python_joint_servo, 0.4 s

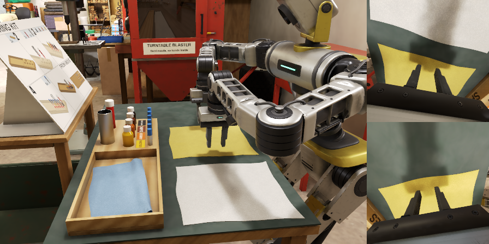R joints 82 69 -87 138 -94 84 -12, 297 -215 36, 1 8 -100, -99 15 0, 34. L joints 79 21 -83 114 -97 87 -6, 333 -11 41, -3 -16 -99, 99 -15 -1, 34. Torso joints 313. Base. Camera 649 778 453, -24 -90 -37, -96 26 -1
right.servo_j([1.426, 1.210, -1.514, 2.416, -1.646, 1.474, -0.213])
right.gripper.move(0.034)
left.servo_j([1.384, 0.363, -1.455, 1.991, -1.687, 1.525, -0.109])
left.gripper.move(0.034)
torso.move(0.313)
base.move(0.000, 0.000, 0.000)

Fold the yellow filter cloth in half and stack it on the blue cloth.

right.servo_j([1.385, 1.207, -1.539, 2.407, -1.704, 1.442, -0.215])
left.servo_j([1.342, 0.363, -1.489, 1.978, -1.733, 1.489, -0.121])
